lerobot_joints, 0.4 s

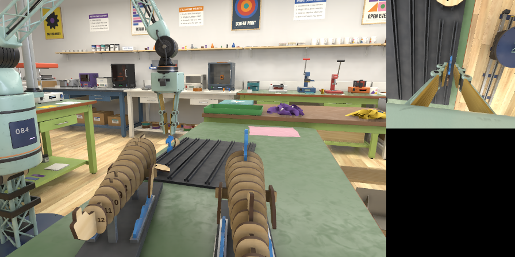R joints -12 47 106 0 27 102, 772 162 116, 0 0 -100, -100 0 0, 22. Torso joints 150. Camera 1202 -858 363, -29 93 -22, 95 30 0
{"j1.pos": -12.2, "j2.pos": 46.7, "j3.pos": 106.1, "j4.pos": 0.3, "j5.pos": 27.1, "j6.pos": 102.2, "grip.pos": 13, "t1.pos": 150.1}

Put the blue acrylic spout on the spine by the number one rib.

{"j1.pos": -12.2, "j2.pos": 48.8, "j3.pos": 105.8, "j4.pos": 0.4, "j5.pos": 25.2, "j6.pos": 102.1, "grip.pos": 12, "t1.pos": 150.0}
